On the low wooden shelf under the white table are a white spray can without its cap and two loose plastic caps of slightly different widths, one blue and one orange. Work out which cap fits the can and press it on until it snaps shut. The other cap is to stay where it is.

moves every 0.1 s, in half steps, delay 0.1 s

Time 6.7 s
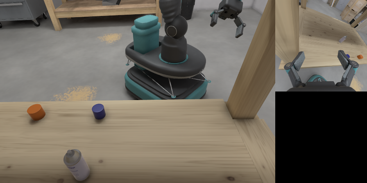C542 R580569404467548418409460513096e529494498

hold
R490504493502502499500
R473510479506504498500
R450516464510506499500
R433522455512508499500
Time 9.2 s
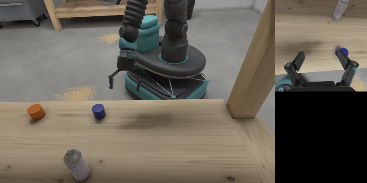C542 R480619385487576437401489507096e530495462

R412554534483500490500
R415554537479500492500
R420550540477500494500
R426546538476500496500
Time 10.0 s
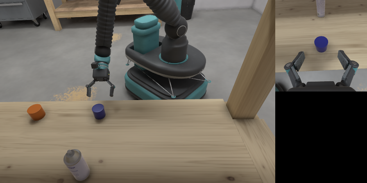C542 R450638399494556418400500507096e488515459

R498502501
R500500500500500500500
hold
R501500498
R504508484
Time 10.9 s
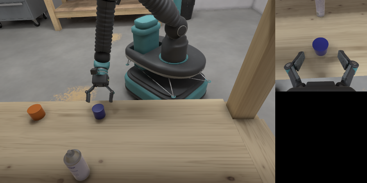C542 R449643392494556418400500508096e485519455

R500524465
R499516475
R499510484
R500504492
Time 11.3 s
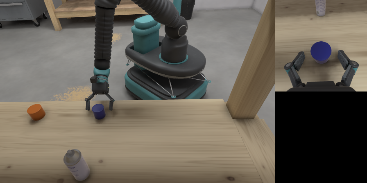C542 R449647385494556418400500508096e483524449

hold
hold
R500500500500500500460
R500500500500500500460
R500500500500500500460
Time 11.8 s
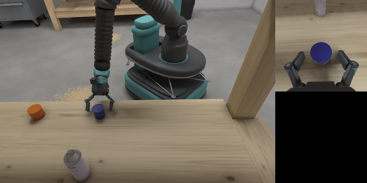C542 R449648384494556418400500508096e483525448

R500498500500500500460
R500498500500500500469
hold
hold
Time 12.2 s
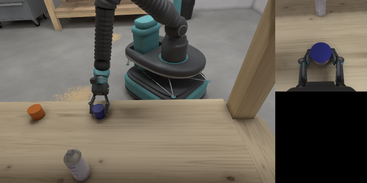C542 R449648384494556418400500508056e483524448

hold
hold
R500492500
R499478498
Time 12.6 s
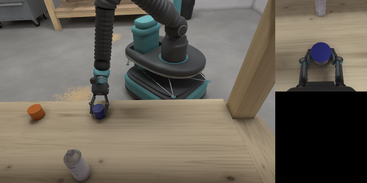C542 R449648384494556418400500508052e483524448

R497458488500494500496
R493442475500484500500
R485432456500476500500
R481428441498472501500
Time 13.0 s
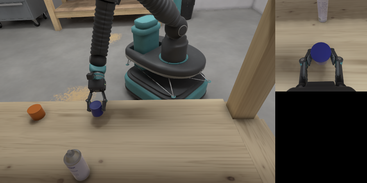C542 R448638381500556417400500500052e487520449

R477430428498470501500
R473436420500470500500
R472444417500470500500
R471448415498470501500
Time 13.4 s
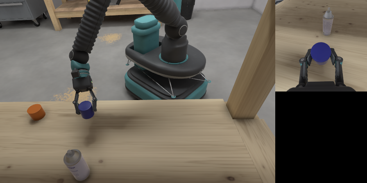C542 R444625367515556419402500481051e489519447

R471452413498470499500
R471452413499470498500
R472456418500472500500
R476460426498476501500
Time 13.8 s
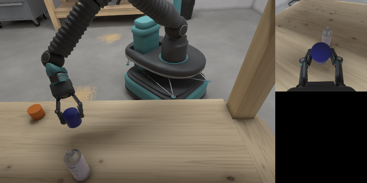C542 R437614347536557426410501457051e485528438

R481468441498480501500
R486476458498486501500
R491486476498492499500
R497494490
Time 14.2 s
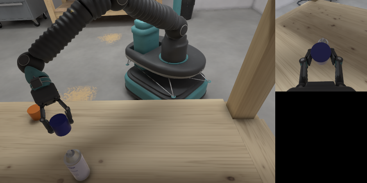C542 R434608336545557431416500445051e480540430

R499498498
hold
hold
R508500483501500502490
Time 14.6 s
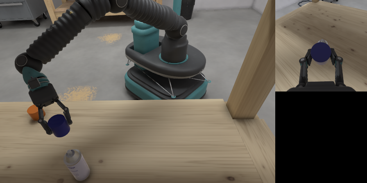C542 R434607335546556431416501445051e479542430

R519500465
R529500448
R533498441
R531502443
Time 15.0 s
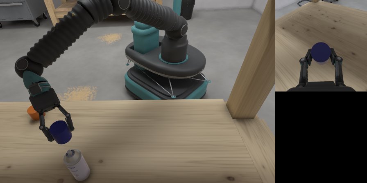C542 R438607327546557431417500445050e481543426

R528504452
R517508466498502499490
R511510480
R506508492
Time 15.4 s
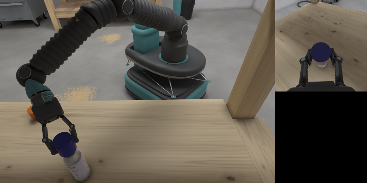C542 R443609318545556431416500445050e484546421

hold
hold
hold
R498510501
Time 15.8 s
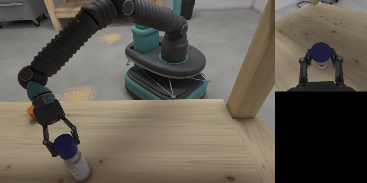C542 R443609317545556430416500446053e484546420

R498520501
R500526500
R500526500
R500524500
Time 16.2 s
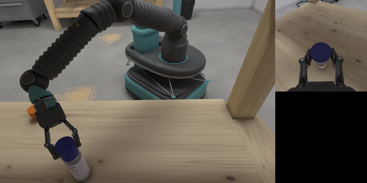C542 R443614317545556430416500446053e483548420

R500520500
R501514502
R501514502
R500512500
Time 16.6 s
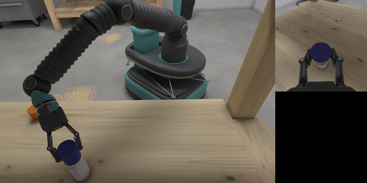C542 R443618317545556430416500445053e482549419

R500514500
R500518500
R500522500
R500526500
R502528499
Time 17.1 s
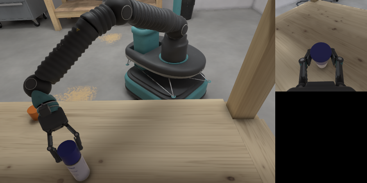C542 R443618317546555430416500445053e482550419

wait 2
R500518500
R500508500
R500498500
R502492499502500501500
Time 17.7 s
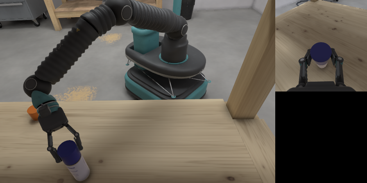C542 R443618317546555430416500445053e482550419

R500490500
R500490500
hold
hold
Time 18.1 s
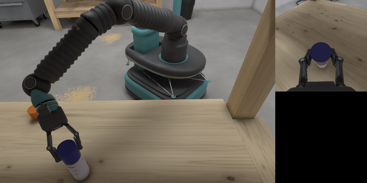C542 R443617317545556431416500445053e483549419

hold
R500502500
R500506500
R500506500
hold
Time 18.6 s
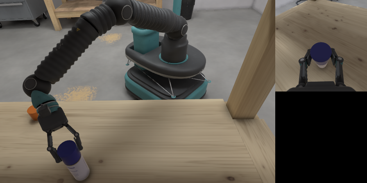C542 R443618317545556431416500445053e482550419

hold
R501500502500500500540
R501500502500500500540
R500500500500500500540
R500500500500500500540
R500500500500500500540
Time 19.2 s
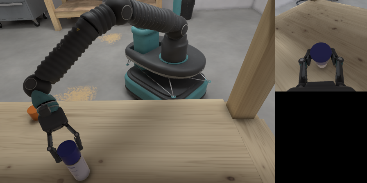C542 R443618317545556431416500445054e482550419

R500500500500500500530
hold
hold
R497496505
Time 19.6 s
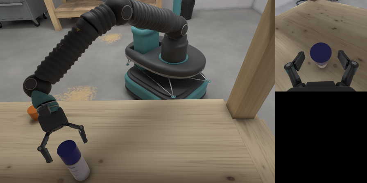C542 R443618317545556431416500445096e482550419

R493490512
R486482523
R480474533
R473464543
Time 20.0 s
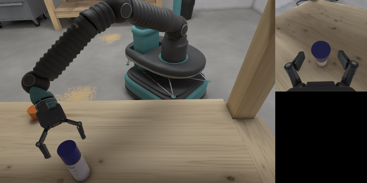C542 R441615321545556430416500445096e482548421

R469458551
R466458554
R468460549
R474468541
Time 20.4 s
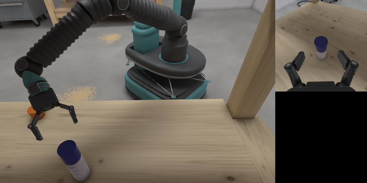C542 R434607331545556430416500446096e480543427

R481476528
R489484518
hold
hold
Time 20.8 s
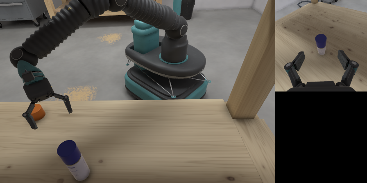C542 R431603336545556430416500445096e479541431

hold
R500500500
hold
hold
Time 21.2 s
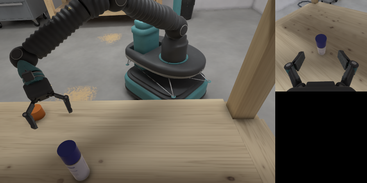C542 R431603336545556431416500445096e479541431

hold
hold
hold
hold
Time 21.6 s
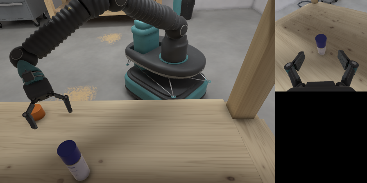C542 R431603336545556431416500445096e479541431

done
